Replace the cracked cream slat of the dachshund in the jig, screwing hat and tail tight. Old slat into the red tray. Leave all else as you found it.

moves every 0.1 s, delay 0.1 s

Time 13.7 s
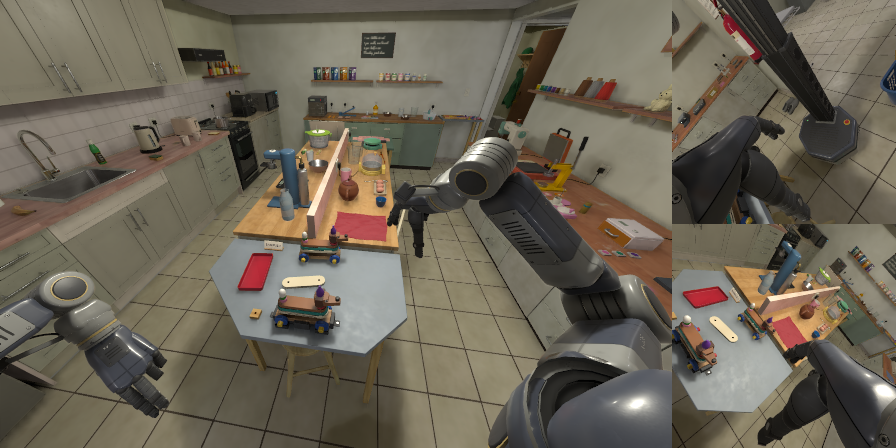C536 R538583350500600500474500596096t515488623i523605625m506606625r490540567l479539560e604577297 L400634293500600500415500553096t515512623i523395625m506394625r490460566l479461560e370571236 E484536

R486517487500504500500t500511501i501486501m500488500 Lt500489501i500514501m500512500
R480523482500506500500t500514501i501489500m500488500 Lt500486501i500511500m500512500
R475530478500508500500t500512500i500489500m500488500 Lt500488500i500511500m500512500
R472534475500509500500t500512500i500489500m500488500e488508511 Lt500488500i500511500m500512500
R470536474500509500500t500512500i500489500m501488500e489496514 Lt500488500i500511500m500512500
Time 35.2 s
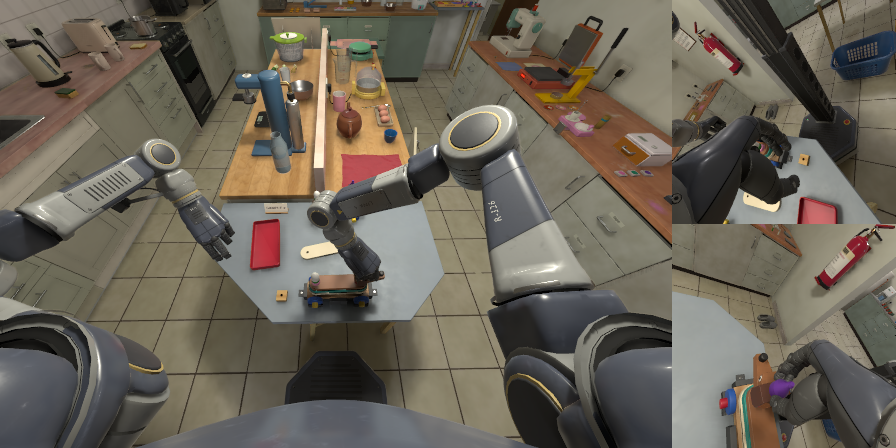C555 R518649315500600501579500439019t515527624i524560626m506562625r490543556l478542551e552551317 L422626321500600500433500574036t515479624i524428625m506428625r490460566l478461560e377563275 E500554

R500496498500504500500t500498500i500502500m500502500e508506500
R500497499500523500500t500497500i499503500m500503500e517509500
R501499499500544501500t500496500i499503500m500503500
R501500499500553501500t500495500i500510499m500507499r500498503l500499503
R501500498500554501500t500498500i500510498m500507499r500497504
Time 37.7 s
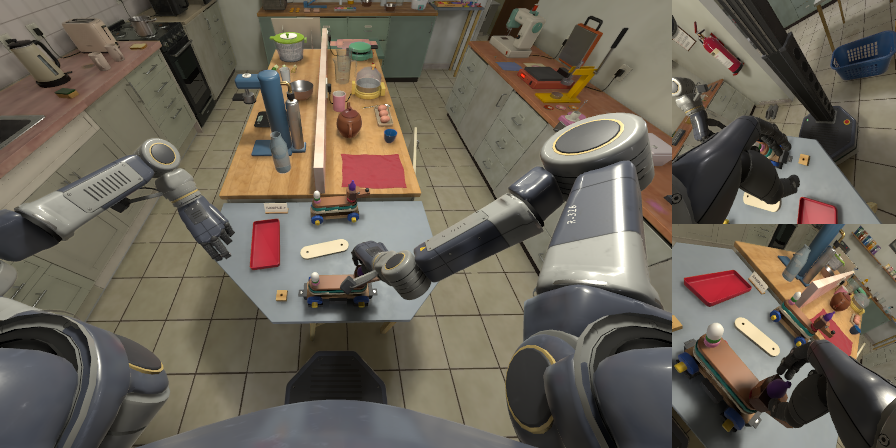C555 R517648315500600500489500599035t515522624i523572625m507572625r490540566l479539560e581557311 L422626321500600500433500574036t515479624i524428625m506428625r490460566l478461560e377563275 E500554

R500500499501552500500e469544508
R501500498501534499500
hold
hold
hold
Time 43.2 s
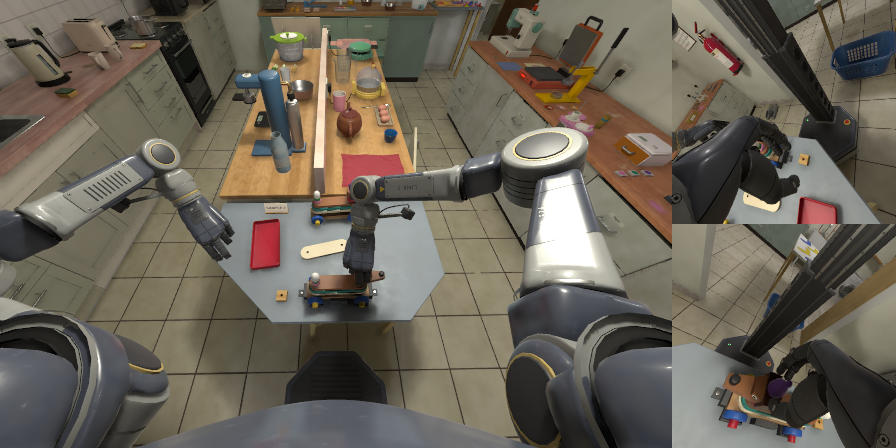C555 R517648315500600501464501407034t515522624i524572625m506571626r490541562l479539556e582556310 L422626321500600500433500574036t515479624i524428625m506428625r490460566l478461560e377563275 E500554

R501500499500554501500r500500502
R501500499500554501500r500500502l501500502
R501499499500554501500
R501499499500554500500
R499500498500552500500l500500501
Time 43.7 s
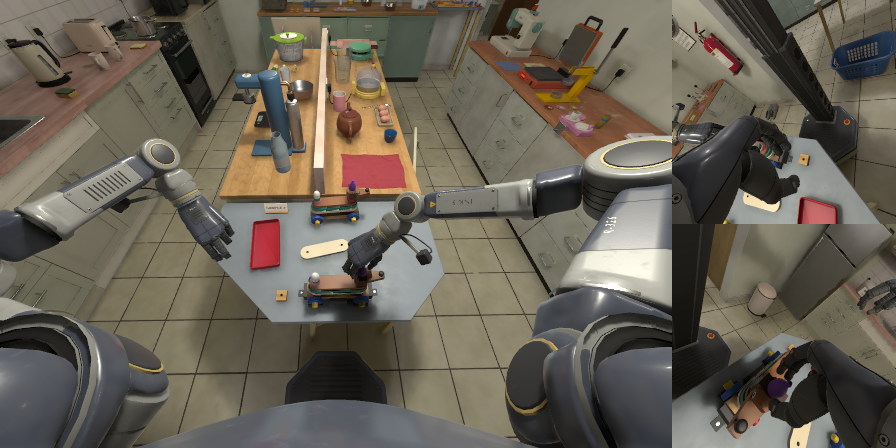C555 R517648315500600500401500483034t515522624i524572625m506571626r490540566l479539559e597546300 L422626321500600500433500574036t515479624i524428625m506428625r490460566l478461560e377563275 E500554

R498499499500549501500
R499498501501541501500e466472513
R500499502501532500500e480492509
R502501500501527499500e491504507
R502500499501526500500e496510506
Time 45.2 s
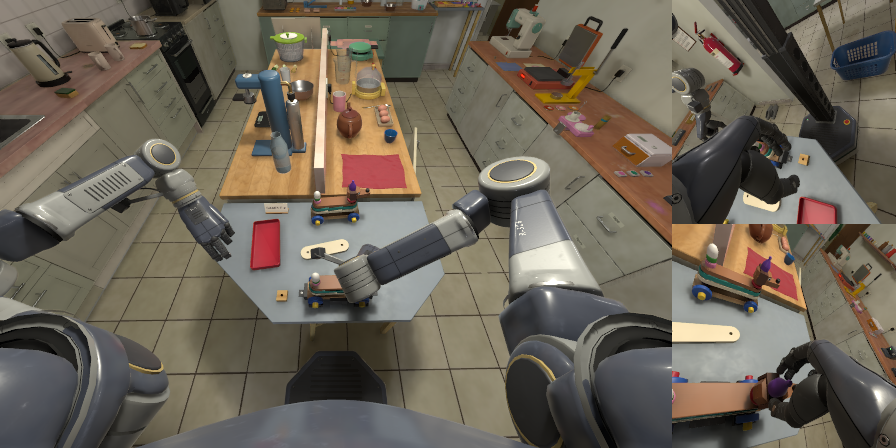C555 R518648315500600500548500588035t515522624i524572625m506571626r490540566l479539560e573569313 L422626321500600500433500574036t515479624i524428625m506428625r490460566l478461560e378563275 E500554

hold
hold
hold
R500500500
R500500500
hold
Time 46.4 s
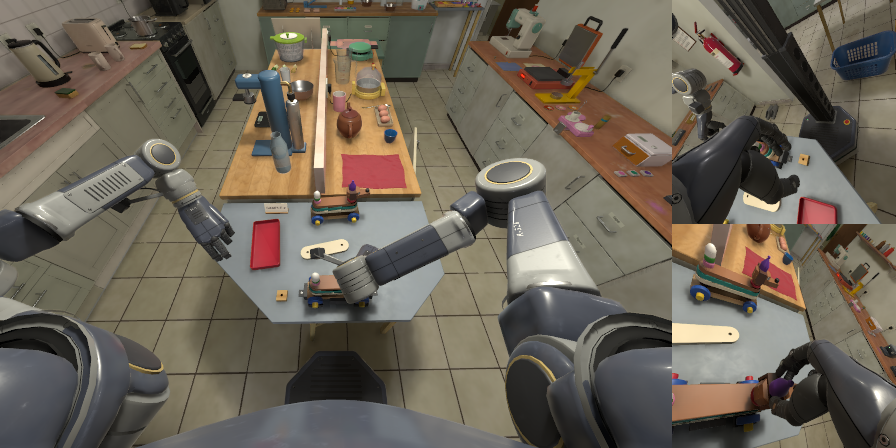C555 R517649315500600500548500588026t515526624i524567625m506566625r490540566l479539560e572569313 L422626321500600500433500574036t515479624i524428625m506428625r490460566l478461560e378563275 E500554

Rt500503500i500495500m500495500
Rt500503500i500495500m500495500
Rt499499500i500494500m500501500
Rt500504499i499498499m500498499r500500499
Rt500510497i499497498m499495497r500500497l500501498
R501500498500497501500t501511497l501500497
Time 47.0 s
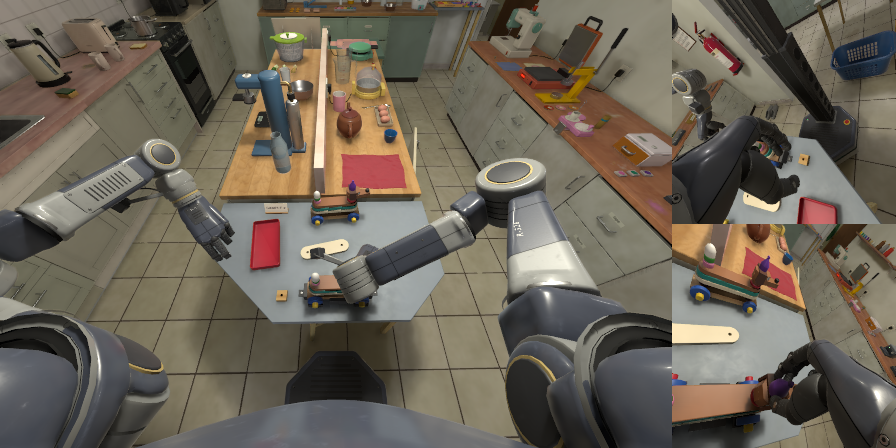C555 R517649315500600500548500588021t515527624i524562625m506563625r490540565l478539559e572569313 L422626321500600500433500574036t515479624i524428625m506428625r490460566l478461560e377563275 E500554

R501499499500477501500t501509498i499496499m500495498r500500497l501501497e514481498
R501499500500457500500i499495499r500500497l501501497e523462496
R501499499500448500500r500500497
R501499498500446500500t500510498r500500497l500500498e544470479
R500499498500445500500t500512497m500495498r500500497l500500498
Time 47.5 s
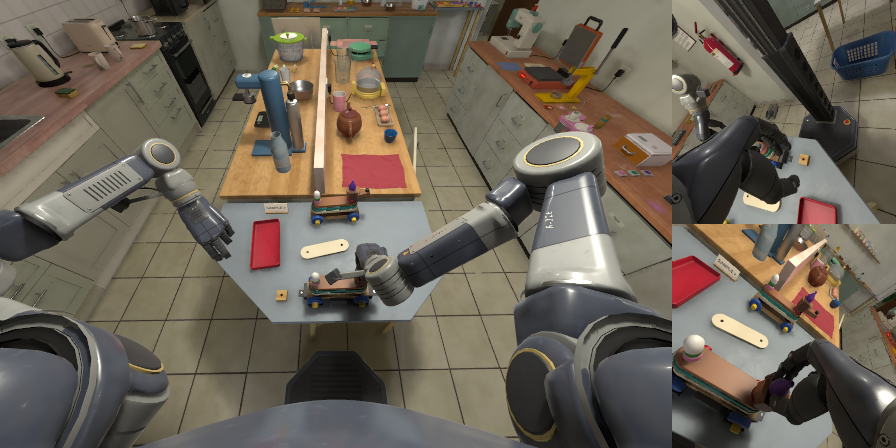C555 R517649315500600500476500597020t516528624i523562625m506563625r490540561l479540555e586554308 L422626321500600500433500574036t515479624i524428625m506428625r490460566l478461560e377563275 E500554

R500499499500445501500t500513497i499494498m500494498l500500498
R500499499500445501500r500501497l500501498e511462486
R500499499500446501500l500501498
R500499498500446501500
R500499498500446500500r500501499l500501499
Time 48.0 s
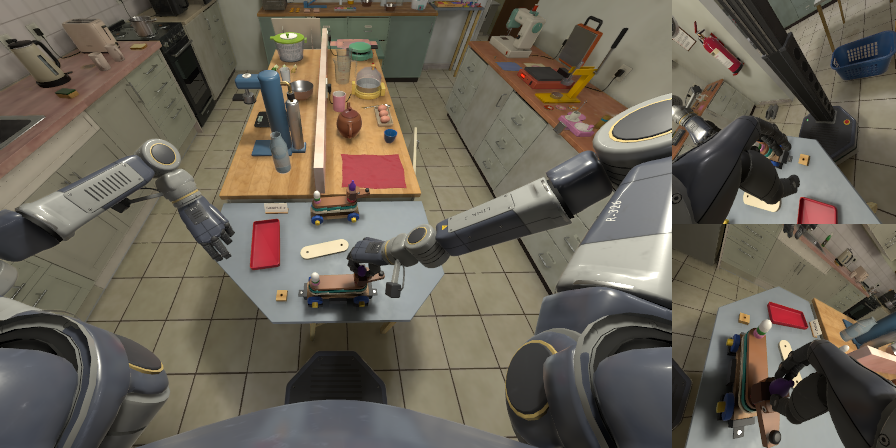C555 R517649315500600501404500528019t516528624i523562625m507563625r490541557l478541552e591537302 L422626321500600500433500574036t515479624i524428625m506428625r490460566l478461560e377563275 E500554

R500499498500446500500e485502510
R499498498499446501500e490517511
R500498498499446500500r499501499e492529512
R500499498500446500500e484532515
R500499498500446500500e474528517
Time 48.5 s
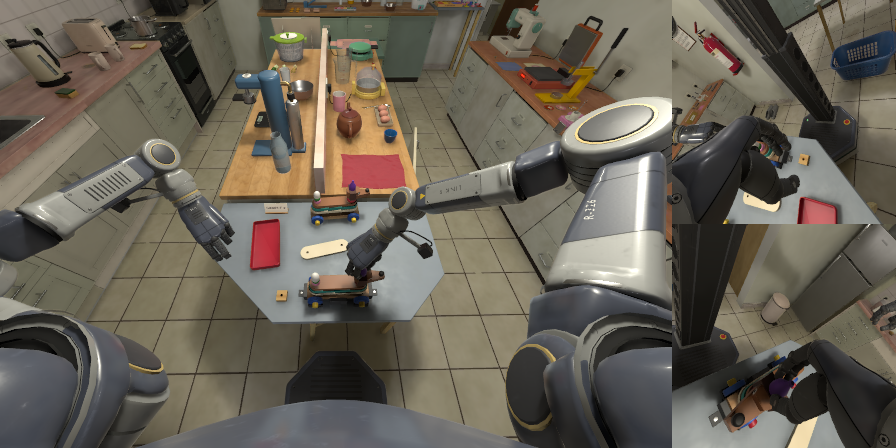C555 R517649315499600501427500432019t516528624i523562625m507563625r490542556l478542551e584546308 L422626321500600500433500574036t515479624i524428625m506428625r490460566l478461560e377563275 E500554

R500499498500446499500
R500499498500446499500
R500499498499446500500
R500499498499446500500e463510509
R500499497500446500500
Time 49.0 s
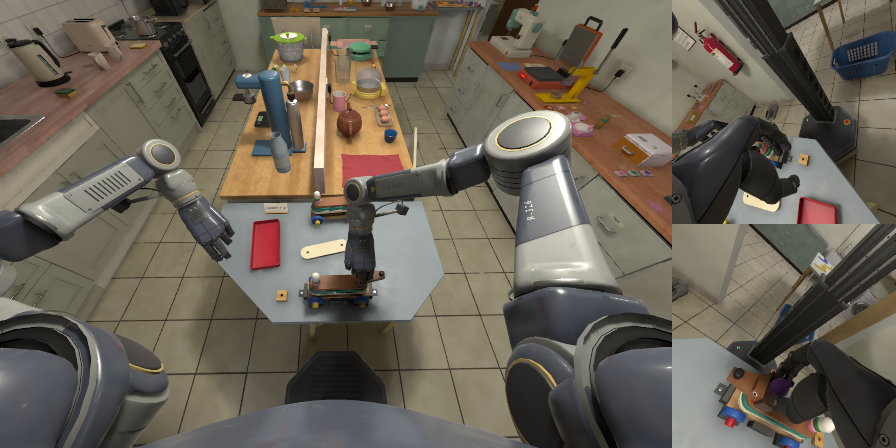C555 R518649315499600500521500402019t516528624i524562625m507563625r489543556l478542551e564552316 L422626321500600500433500574036t515479624i524428625m506428625r490460566l478461560e378563275 E500554

R501499497501446500500
R501498498501449499500
R500497498500468499500
R500497498
R501497498t499511497i500495499
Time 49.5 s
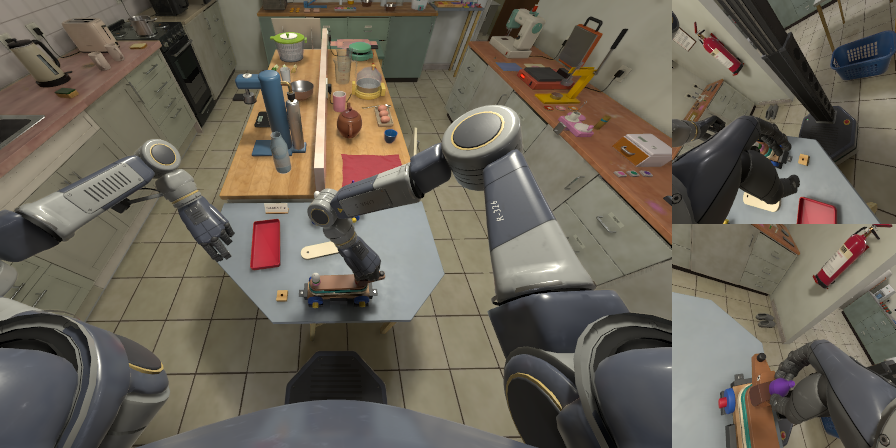C555 R518648315500600500579500439019t516528624i524562625m507563625r489543556l478542551e552550317 L422626321500600500433500574036t515479624i524428625m506428625r490460566l478461560e378563275 E500554

R502497498t499508498i500496499m499496499
hold
R501498499500500500500
Rt500509498m500495498
hold
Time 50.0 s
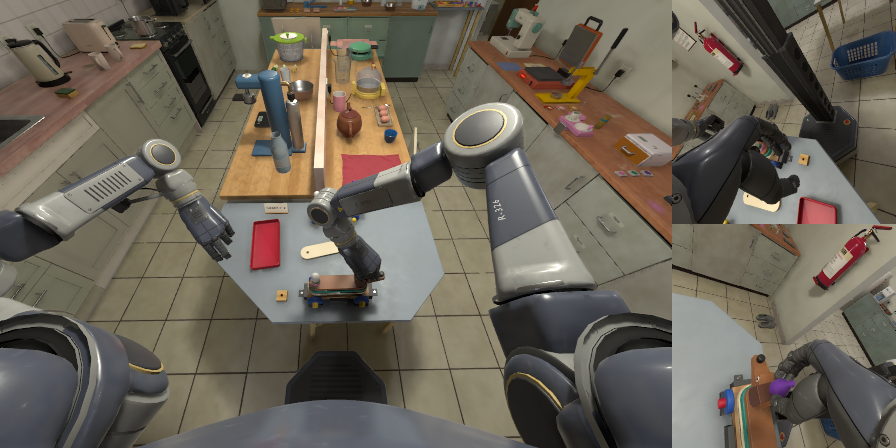C555 R518647315500600500579500438019t515528624i524562625m506563626r489543556l478542551e552549317 L422626321500600500433500574036t515479624i524428625m506428625r490460566l478461560e378563275 E500554

hold
R501500499
R502500498
hold
R502500498
hold
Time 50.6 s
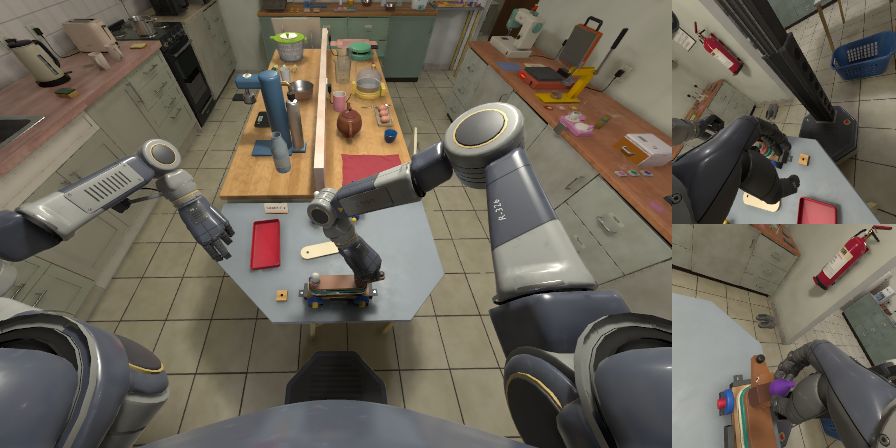C555 R518647314500600500579500438019t515528624i524562625m506563625r489543556l478542551e552549317 L422626321500600500433500574036t515479624i524428625m506428625r490460566l478461560e378563275 E500554

hold
R501495499 L505497498500504500500
R503490499500502500500 L510495498500509500500
R514490501500509500500 L517496497500514500500
R525493503500514501500 L523499497500517500500
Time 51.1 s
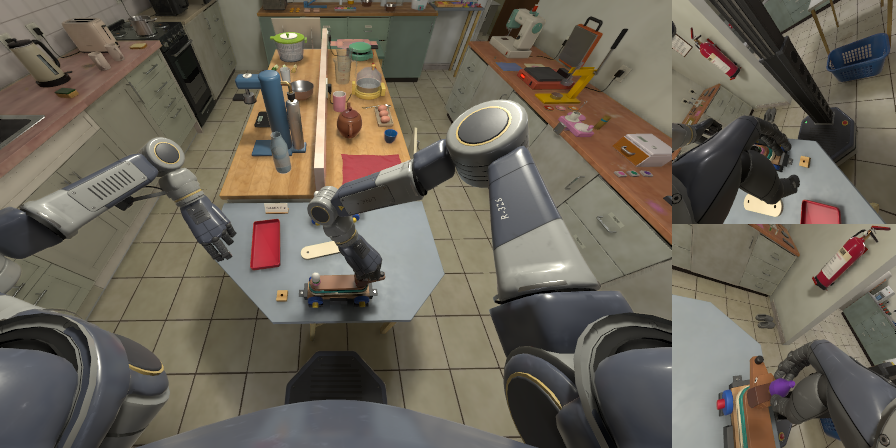C555 R519644314500600500577500436019t515528624i524562625m506563625r489543556l478542551e556547317 L425625320500600500440500580036t515479624i524428625m506428625r490460566l478461560e380563279 E500554

R533498505500517501500 L527501497500518500500e514500524
R538502506500517500500 L529503496500518500500e515499524
R540505507500517500500e540509492 L529504496500518501500e517501525
R540507507500518500500e541513490 L528505496500518500500e519503525
R541509506500518500500e536510488 L529506496500518500500e521504524
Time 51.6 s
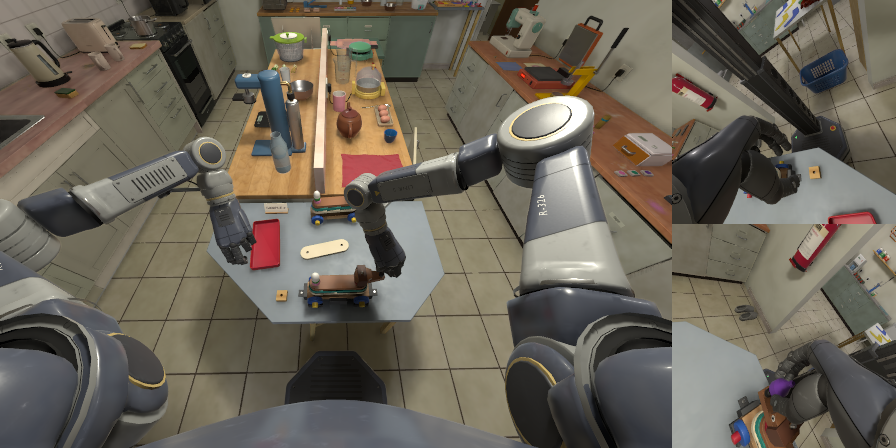C555 R537645318499600500553500415019t515528624i524562625m506563625r489543556l478542551e576549312 L439627319500600500471500596036t515479624i524428625m506428625r490460566l478461560e388563291 E500554

R541510506500517500500e531508487 L530506495500518500500e524502525
R538512506500517500500e531517486 L530506495500519500500e527493527
R535515506500517499500e528521486 L529507496501518500500e528490526
R532518505500517499500t501509498 L529507497501518500500e530497524
R528520504500517500500 L529507496500518499500e530504521
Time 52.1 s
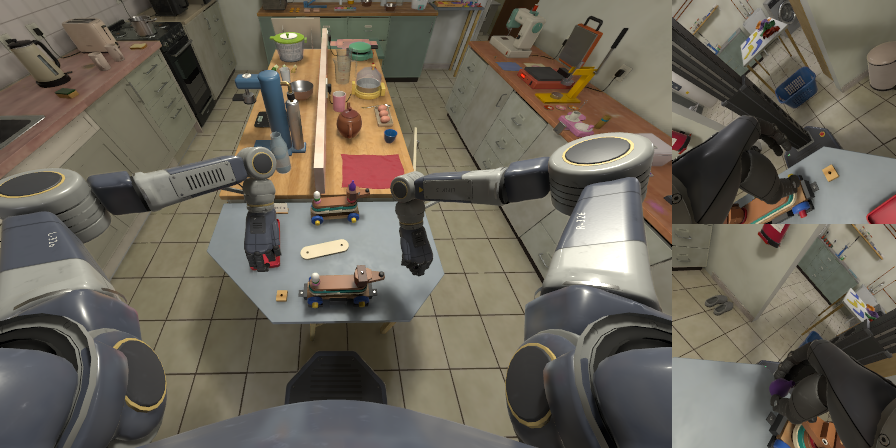C555 R558652322500600500522500402019t515528624i524562625m506563625r489543556l478542551e592556304 L455631317499600500506500600036t515479624i524428625m506428625r490460566l478461560e402561304 E500554

R524522504501517500500t502510497i499496499 L528508496500518499500e531506519
R520526503501517500500t501511497m500494498e511526490 L526509496500518500500e533505518
R516529502500517500500i499495499e509534489 L525509496500518500500
R514531501500517500500t501512497i499494498 L525510496500518500500
R510534501501517500500t501513496m500493497 L523512497500518500500
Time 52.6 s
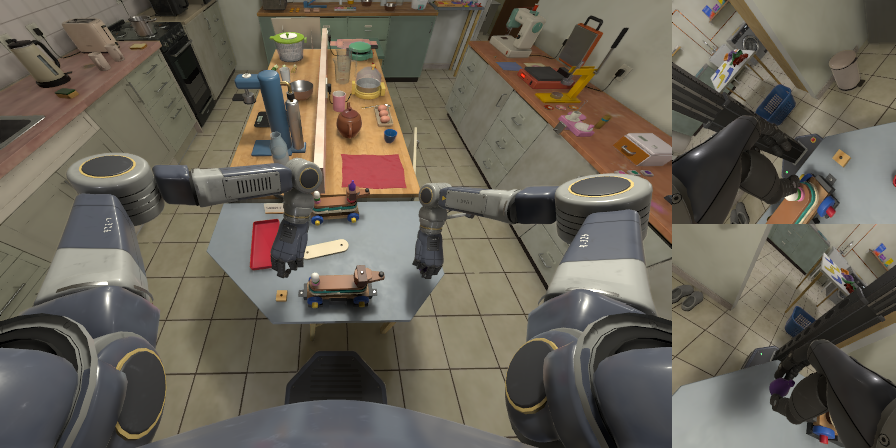C555 R570666324499600499489499401019t516529624i524562625m506563625r489543556l478542551e598570298 L470635315500600500540500592036t515479624i524428625m506428625r490460566l478461560e419564313 E500554

R506536500501517500500 L521513497500518500500
R503537499500517500500 L518514497500518499500
R501536499500515499500 L516516497501518499500e529503506
R499530499501510499500 L512519497501518500500
R499523499501505500500 L508522498500517500500
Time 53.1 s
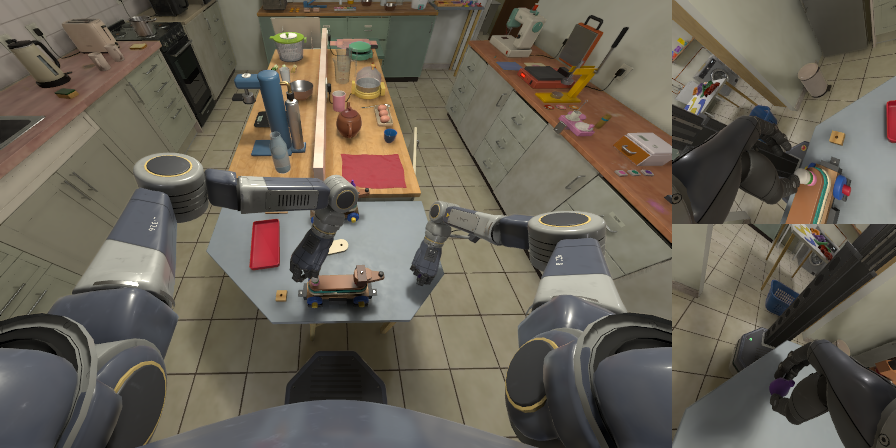C555 R572687324500600500459500409019t516529624i524562625m507563625r489543556l478542551e593586296 L481644314500600500569500572036t515479624i524428625m506428625r490460566l478461560e435568317 E500554

R499515500 L504524498500512500500
R498509499 L501524499500506500500
L499520499
L498514499
R499501499 L499507499
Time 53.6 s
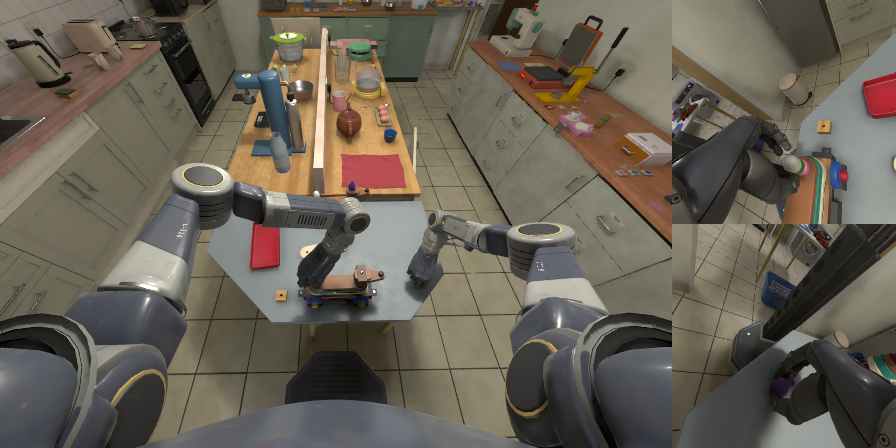C555 R573693324499600500457500410019t516528624i524561625m507562625r489543556l478542551e591590296 L483656314499600500579501561036t515479624i524428625m506428625r490460566l478461560e440574316 E500554

hold
hold
hold
Rt500507498i499497499m500497499 Lt500495500i500504500m500504500
Rt500501500i500499500m500499500 L498499500501499499500
Rt500499500i500502500m500501500 Li500505500m500504500
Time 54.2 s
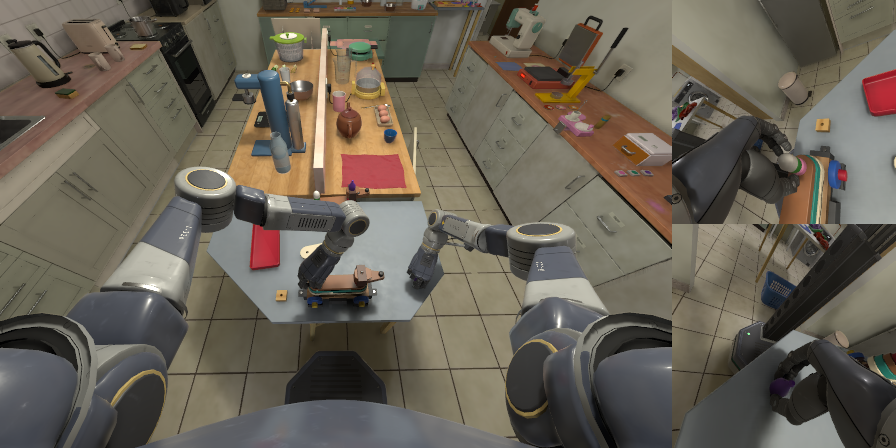C555 R573693324499600500457500410020t516528624i524562625m507563625r489543556l478542551e590590296 L482657314500600500579500562029t515475624i524431625m506431625r490460566l478461560e439574316 E500554

R499500499t500497500i500503500m500503500 L499499500500501500500t500496500i500505500m500504500
R499495499t500496500i500504500m500504500 Li500505500m500504500
R499489499t500492500i500510500m500511500r500499502l500499501 L500500499500500500500t500497500i500505500m500504500
R500481499t500484500i500518500m500517500r501497503l501498505 Lt499496500i500503500m501502500
R499475498500501500500t499488500m500515500r500498506l500499503 Li500499500m500499500
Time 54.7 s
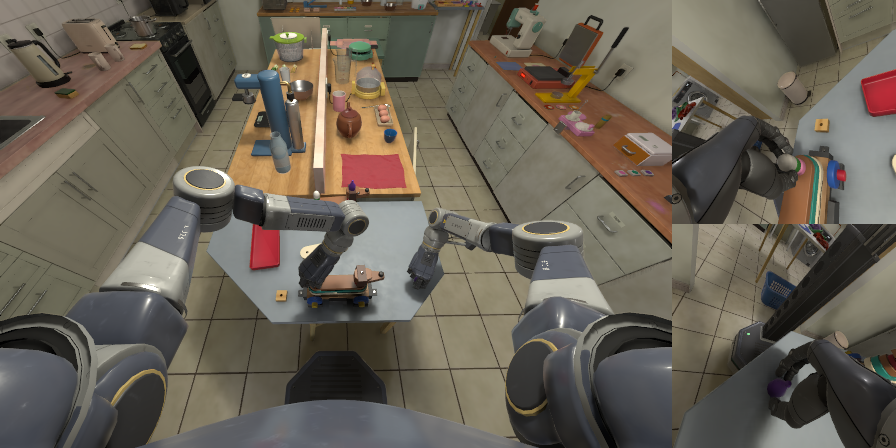C555 R572688324499600500457500410040t516518624i524573625m507574625r490541558l478541553e593586296 L482657314500600500579500561020t515471624i524437626m506435625r490460566l478461560e439574316 E500554

R499471498500504500500r500499504l501499505 Lt500501500i500502500m501500500
R499471499500509500500r500500503l501499504 Lt501491497i499507498m500506498r500500499l501500499
R498471498499513500500r500500502 Lt502481493i498513496m500511496r500500497l501500497
R496470497499516500500r500500502l500499502 L499499499500496500500t502473489i497515494m499514494e499498500
R495470497500518500500t500500501r500500502 L499499499500477499500t502474490r500500497l501500497e489503498
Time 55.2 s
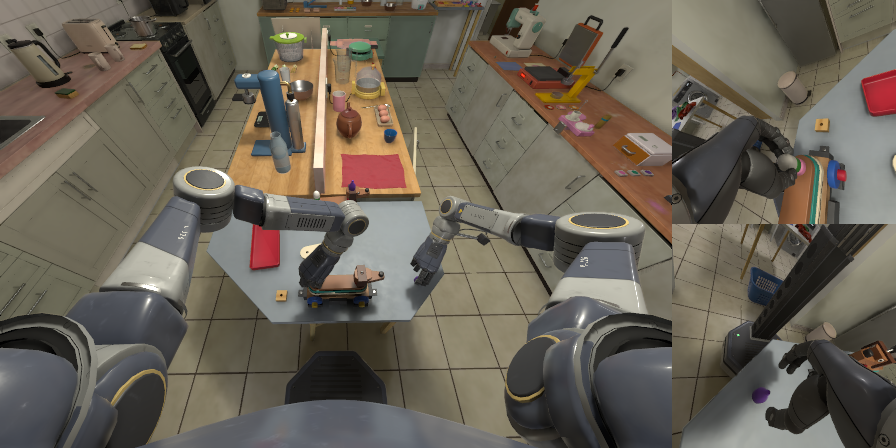C555 R572673324500600500441500419057t515511624i524582625m507583625r490540563l479539558e604576291 L482657314500600500577500563016t516468624i524438625m507437625r490460564l479461557e439574316 E500554

R493470496500519500500r500500502l500500501 L499499499500457499500i498515495r500500497l501500498
R491471494500518500500r500500502 L499499498500448500500t504475490l500500498e467513491
R489472493500518500500 L500499498500446500500i498514495r500500497l500500498
R487473493500518501500 L500499499500445500500e458511484
R487474492500518501500 L500499498500445499500t505475490r500499497l500499498
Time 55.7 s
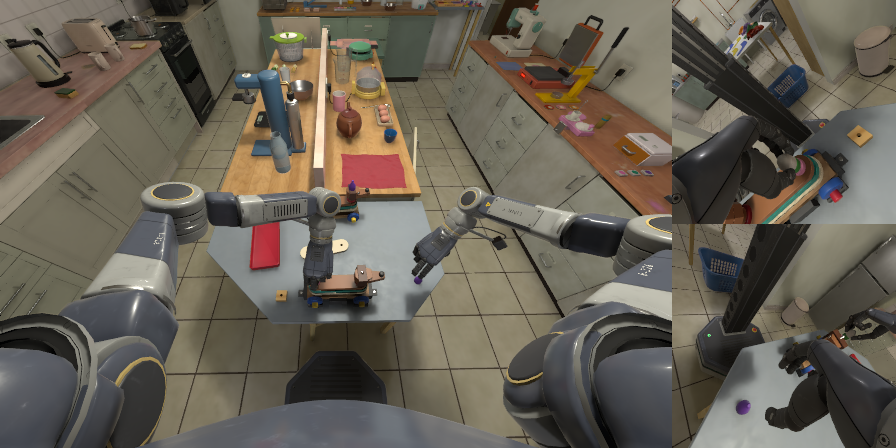C555 R567657321500600500417500445057t515511625i524582625m507583625r490540566l478539559e614566280 L482657314500600500495500600016t514468623i525439625m506437625r490460560l479461554e421580310 E500554

R485474491500518500500 L501499499501446499500e454510474
R484475491500518500500 L501499499500446500500
R484476490500518501500 L500500499500446500500t504474490r500499498l500499498e458507467
R484477490500517501500 L500500499500447500500
R485480491500516500500 L501499499500450500500e468499470
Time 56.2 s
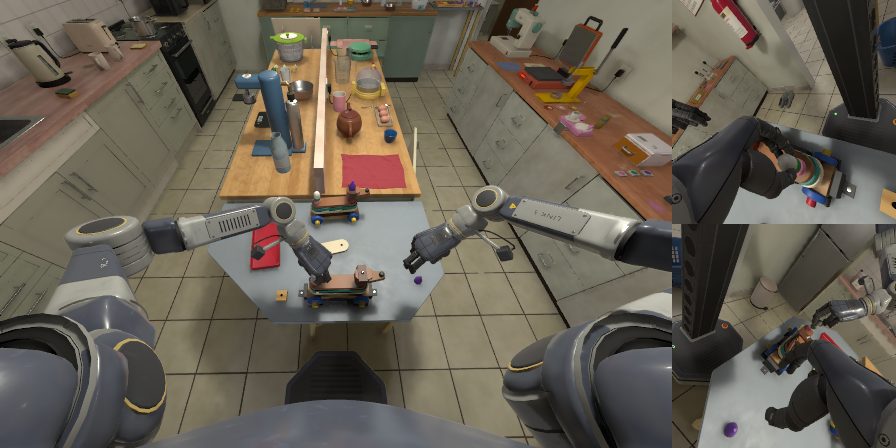C555 R559644317500600500403500476057t515511625i524582625m507583625r490540566l478539559e620556271 L483657314499600500412500547016t515468624i525439625m506437624r490459557l478459551e397585294 E500554

R487483492500515500500 L501499499501454500500r499499499l500499499
R490488494500513500500 L500499499500458500500e481500477
R493494496500510500500 L500499499500460499500e487521468
R495497497500508501500 L500499499500462499500e494537460
R496498497500506501500 L500499499500461500500
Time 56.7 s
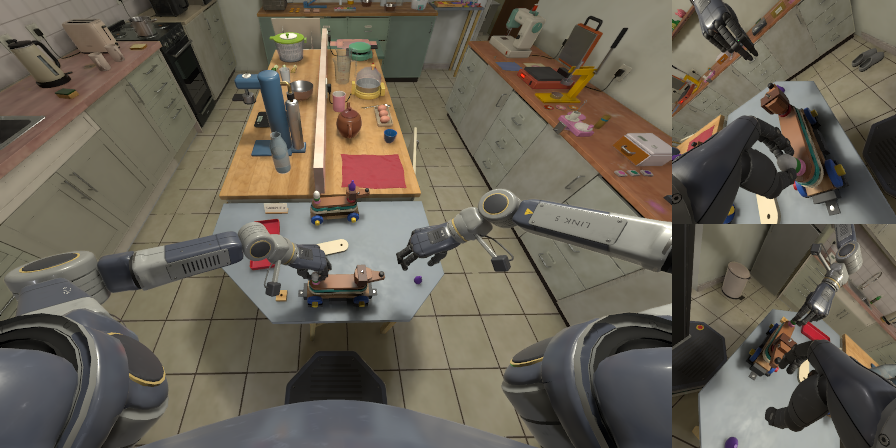C555 R553638315500600500400500498057t515511625i524582625m507583625r490540566l478539559e621550266 L483657314500600500404500471015t515468624i525439625m506437624r490458556l478458551e387592277 E500554

L500500500500459501500e515550455
L500500500500457501500
L500500500500453501500
L499499500500450501500
L499499500500447501500e554539476
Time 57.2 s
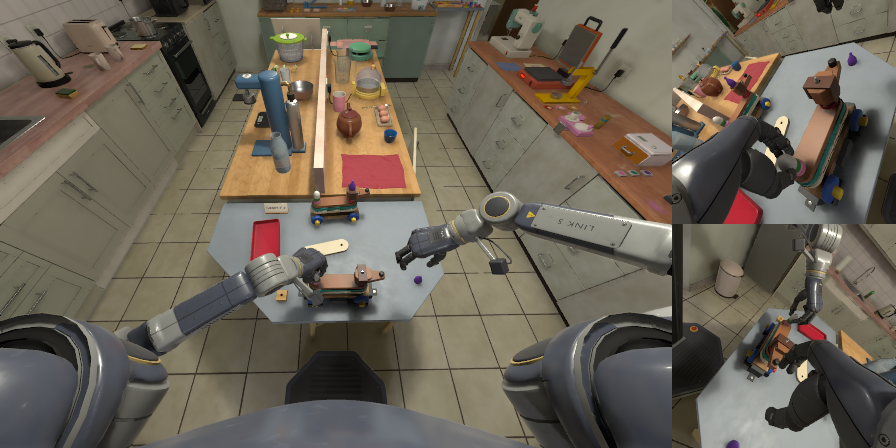C555 R553638315499600500400499500057t515511625i524582625m507583625r490540566l478539559e621550266 L483657315501600500459500409015t515468624i525439625m506437624r490458556l478458551e403619253 E500554

L498499500500446501500
L498500499500450501500
L498500499500456501500
L498500497499464501500
L498501496499480501500
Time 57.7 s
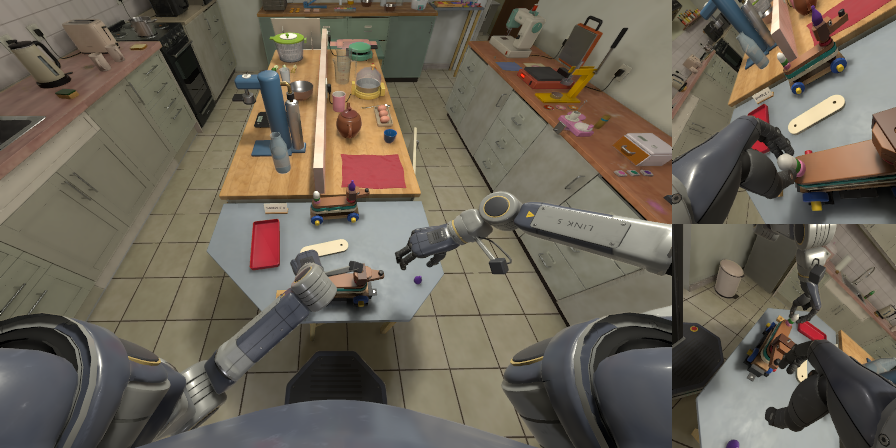C555 R553639315499600500400499500057t515511625i524582625m507583625r490540566l478539559e621550266 L482657315501600500543500410015t515468624i525439625m506437624r490458556l478458551e437632241 E500554

L498500497500494501500
hold
hold
hold
hold
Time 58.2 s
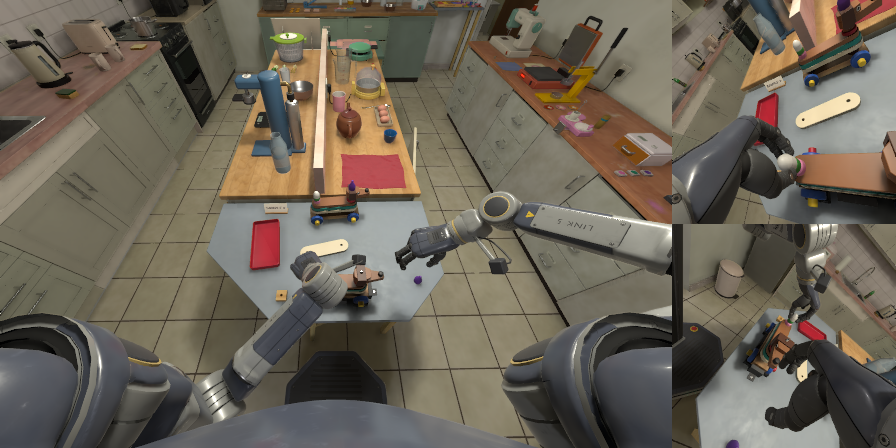C555 R553639315499600500400499500057t515511625i524582625m507583625r490540566l478539559e621550266 L482657315500600500548500412015t515468624i525439625m506437624r490458556l478458551e440632240 E500554

R498499498
L499499499
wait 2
R499499499 Lt504476491i497512496m500510496r500499500
Lt502489497i498506498m500505498
Lt500501500i500499500m500499500r500501500
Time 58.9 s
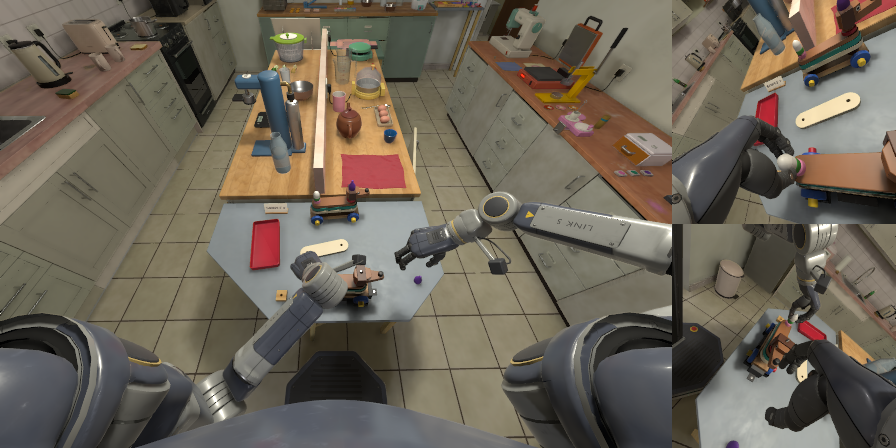C555 R552638315499600500400499500057t515511625i524582625m507583625r490540566l478539559e621549266 L482657315500600500548500412016t515469624i524439625m506437625r490457556l478458551e441632240 E500554

L498499499500503500500t500502500i500499500m500498500r500501500
L499499501500518500500t500502500i501497500m500497500e467497513
L499499500500535500500t500503500i500496500m500496500e440490521
L498500499500545500500t500506500i500493500m500495500r500500503l500501501
L498501498500551500500r500501503l501502505e430473520
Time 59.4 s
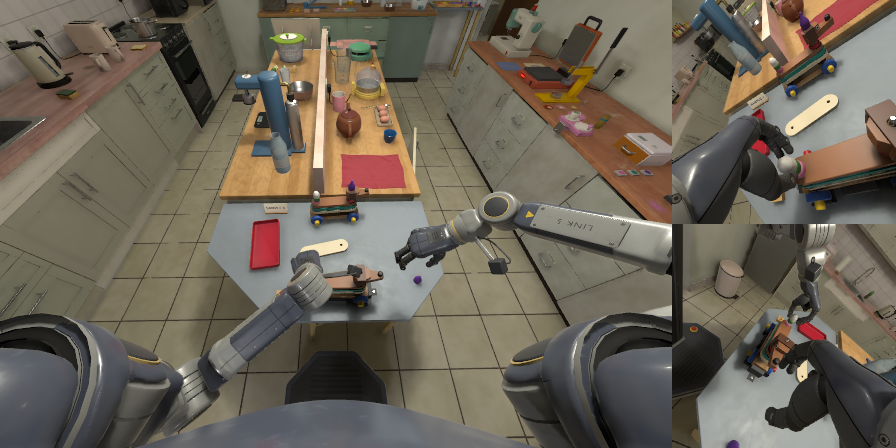C555 R552638315499600500400499500057t515511625i524582625m507583625r490540566l478539559e620550266 L482657316500600500505500400027t515475624i525433625m506432625r490459556l478458551e419628248 E500554

L499500497500553500500t500504500i499496500r500501507l500502504e440469516
L500500497499553499500t500501500l501502506
L500499498500551499500
L500498499500547499500t500499500r500500502l501501504
L499499500500543499500r500500502e472445549
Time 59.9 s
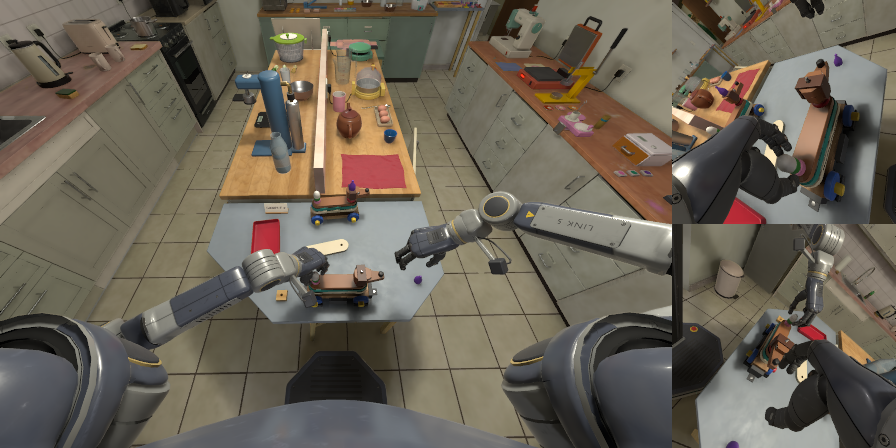C555 R552638315499600500400499500057t515511625i524582625m507583625r490540566l478539559e621549266 L482657315499600500421499439033t515478624i524430625m506430625r490460564l479461558e391605266 E500554

L499499500500541499500r500500502
L499499500500541499500e497458543
L500499501500541499500r500500501
L501498500500543499500
L501498498500546499500
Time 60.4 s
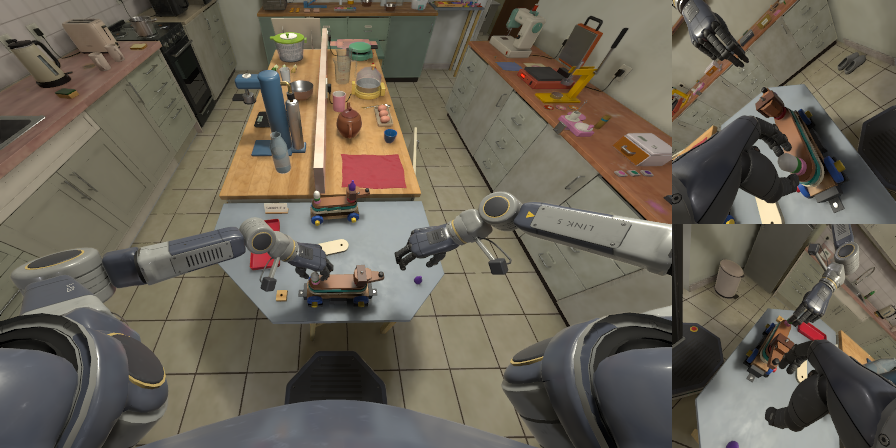C555 R552638315499600500400499500057t515511625i524582625m507583625r490540566l478539559e621549266 L482657315499600500401499513033t515477624i524429625m506430625r490460566l479461559e391587286 E500554

L501499498500550499500
L500500499500553500500e537496537
L500500499500555500500
L500499499500555500500e545489536
L499499498500554500500
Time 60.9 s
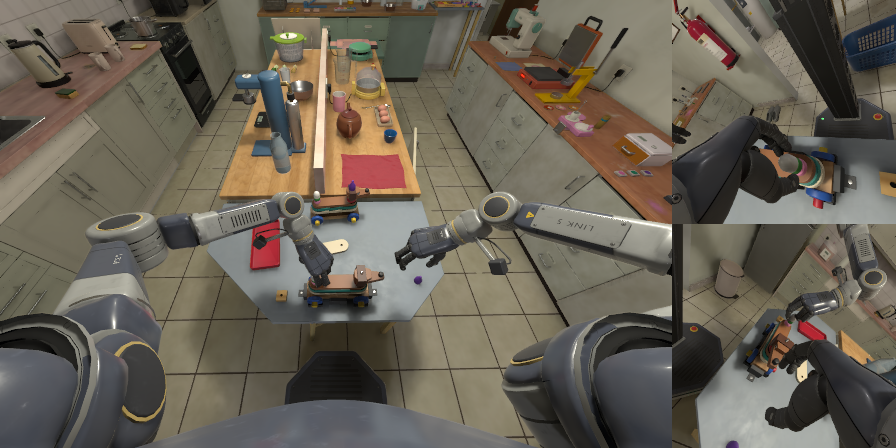C555 R552638314499600500400499500057t515511625i524582625m507583625r490540566l478539559e621549265 L483657315500600500457500590033t515477624i524429625m506430625r490460566l479461559e411584304 E500554

L498500498500554500500e547485527
L499500498500555500500e547480523
L499499499501555500500
L499499499501554500500e538486512
L499500499500552500500
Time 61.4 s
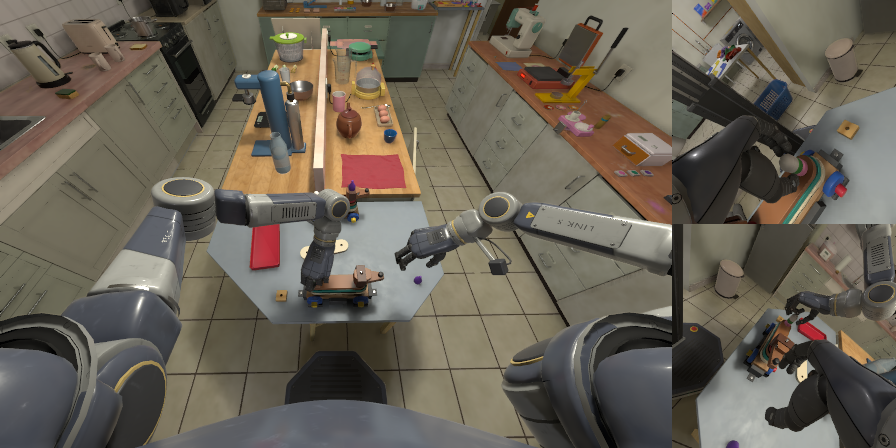C555 R552639314499600500400499500057t515511625i524582625m507583625r490540566l478539559e621549265 L482657314500600500556500583033t515477624i524429625m506430625r490460566l479461559e434576315 E500554

L498500500500536500500
L498500499500514500500
Le503497501
hold
hold
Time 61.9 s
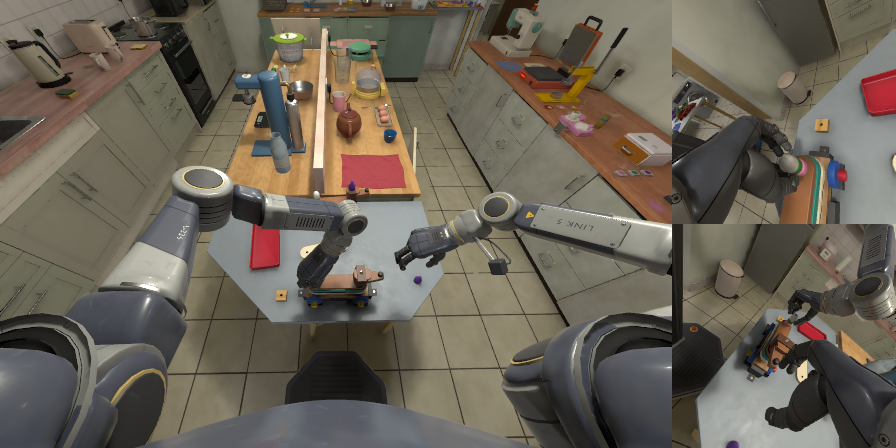C555 R552638314499600500400499500057t515511625i524582625m507583625r490540566l478539559e621549266 L482657315500600500579500561033t515477624i524429625m506430625r490460566l479461559e439574316 E500554

hold
hold
hold
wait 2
L498500499t500495500i500505500m500504500
hold
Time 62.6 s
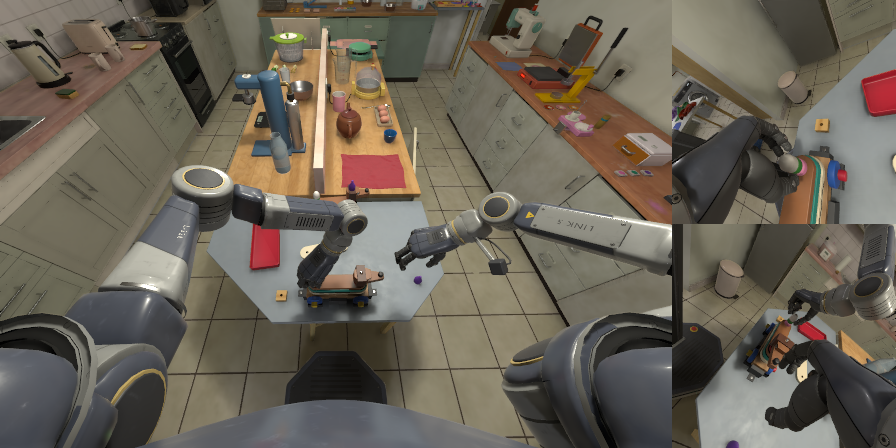C555 R552639314499600500400499500057t515511625i524582625m507583625r490540566l478539559e621549265 L482657315500600500579500562032t515477624i524430625m506430625r490460566l479461559e439574316 E500554

Li500505500
L499499499t500496500i500505500m500504500
Lt500496500i500505500m500504501
Lt500501500i500505500m500504501
Li500501500m500505500
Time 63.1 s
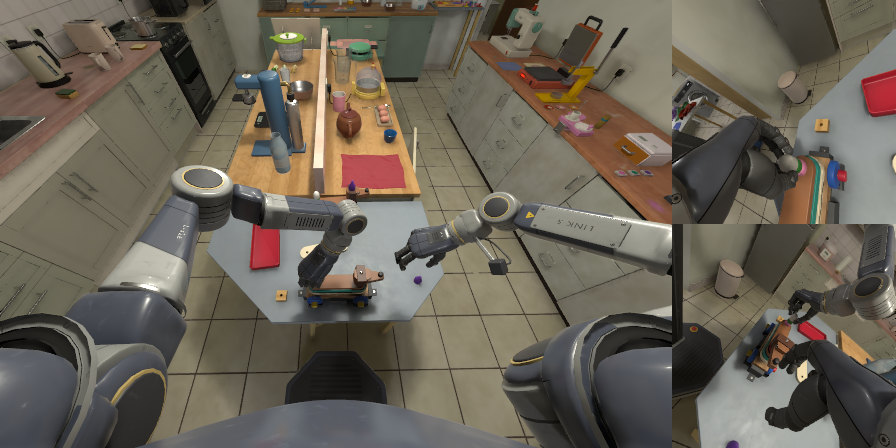C555 R552639314499600500400499500057t515511625i524582625m507583625r490540566l478539559e620549265 L482657315500600500579500562020t515472625i524437626m506436625r490460566l479461559e439574316 E500554

Lm500506500
Lt500495499i499503499m500502499
L499500500500496500500t501489498i499506499m500504498r500500498l500499498
L500500500500477500500t501484496i499508497m499506496r500500497l501500497
L499500499500457500500t501487497i499507498l501500497e478510495
L499499499500448500500t501490497i499506498m500506497r500500497l501500497
